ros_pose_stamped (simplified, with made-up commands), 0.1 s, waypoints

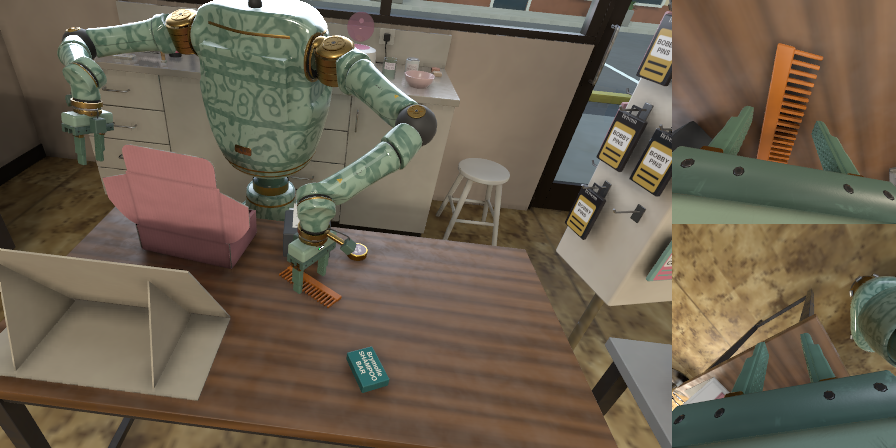R 438 -279 151, 20 -1 -98, -98 0 -20, 40. L 443 387 28, 0 -2 -100, 97 -25 0, 72. Base. Camera 1089 694 686, -76 -30 -57, -42 90 8
right_pose: {position: {x: 0.4384, y: -0.2793, z: 0.1506}, orientation: {x: -0.703, y: 0.704, z: -0.076, w: 0.067}}
right_gripper: {position: 0.0405}
left_pose: {position: {x: 0.4432, y: 0.3865, z: 0.0280}, orientation: {x: 0.789, y: 0.614, z: -0.006, w: 0.005}}
left_gripper: {position: 0.0723}
base: {forward: 0.0000, left: 0.0000, turn_left: 0.000}

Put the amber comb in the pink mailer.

right_pose: {position: {x: 0.4384, y: -0.2791, z: 0.1500}, orientation: {x: -0.705, y: 0.702, z: -0.077, w: 0.071}}
left_pose: {position: {x: 0.4422, y: 0.3859, z: 0.0186}, orientation: {x: 0.789, y: 0.614, z: -0.004, w: 0.006}}
base: {forward: 0.0001, left: 0.0001, turn_left: 0.000}
